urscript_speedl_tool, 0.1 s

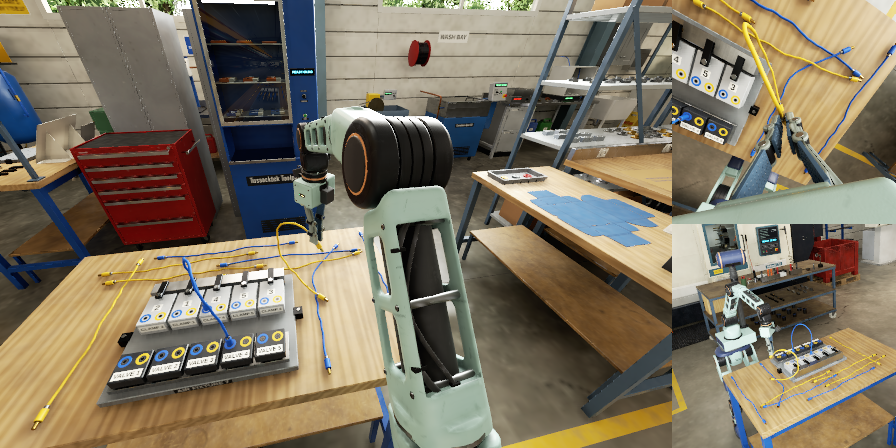R -57 436 598, -2 100 3, 60 -1 80, 9. Base. Head -12 33. Camera 670, 0 55 83, 100 0 0

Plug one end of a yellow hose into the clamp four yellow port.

speedl(in_tool([0.098, -0.209, 0.112, 0.00, 0.64, 0.03]), a=5)
rq_move(255)
set_base([0.000, 0.000, 0.00])
set_head([0.00, 0.00])
